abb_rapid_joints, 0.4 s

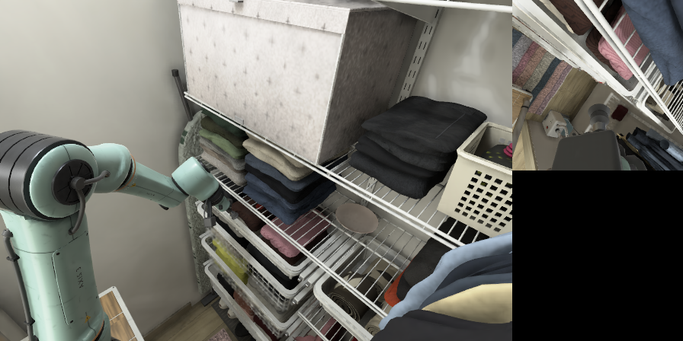R joints -28 7 4 132 -54 39 17, 713 58 193, 46 -30 -83, 71 -43 55, 40. Camera 347 -402 793, 56 58 -59, 74 -67 4
MoveAbsJ [-28.1,6.8,4.1,132.4,-54.4,38.9,16.5], vmax, fine, tool0;
g_MoveTo 40.0;

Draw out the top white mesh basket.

MoveAbsJ [-27.0,14.0,-1.8,138.0,-90.5,29.8,35.1], vmax, fine, tool0;
